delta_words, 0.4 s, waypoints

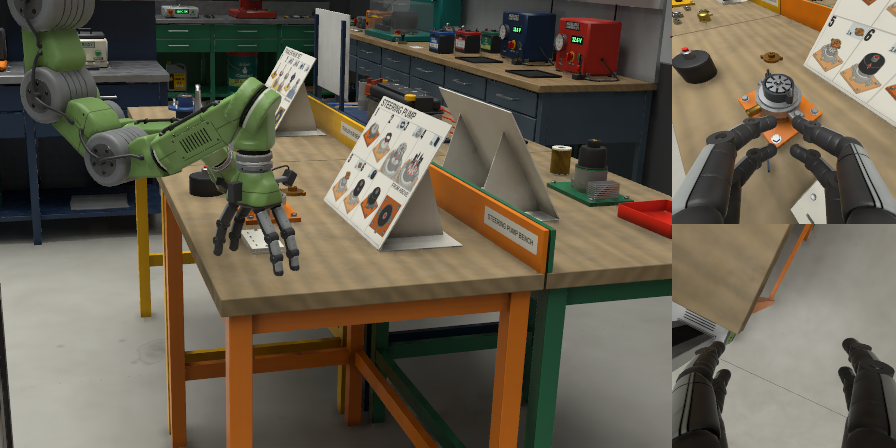R -124 484 1464, 1 100 0, 74 -1 -67, 126, tips 18 -74 147, 18 74 147, -18 74 147, -18 -74 147. L -182 500 1984, 31 59 74, 92 -1 -38, 15, tips 18 16 147, 18 -15 146, -18 -15 146, -18 15 146. Base. Camera 589, 1 28 96, 100 -2 0

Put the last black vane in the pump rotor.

R right 0 tipaway 0i500500500m500500500 L left 37 down 33 near 2 tipaway 8 ccw 10 tipright 2t500500500i500501500m500500500r500500500 B500500500
